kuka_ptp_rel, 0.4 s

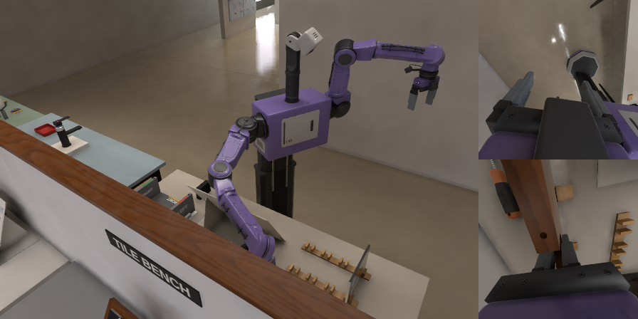R joints 79 51 88 58 63 92 130, 599 -439 108, 0 0 -100, -50 87 1, 18. L joints 170 -14 -52 101 48 -101 -22, 347 464 498, 0 0 -100, 0 -100 0, 94. Torso joints 801. Base. Camera 1262 -750 1157, -77 30 -56, 40 91 -6

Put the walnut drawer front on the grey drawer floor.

R: PTP_REL {A1 10.52, A2 4.69, A3 -2.82, A4 5.16, A5 -2.15, A6 10.47, A7 -9.64}
R: GRIP(0.5)
L: PTP_REL {A1 -0.11, A2 -0.14, A3 0.18, A4 -0.06, A5 0.12, A6 -0.05, A7 0.23}
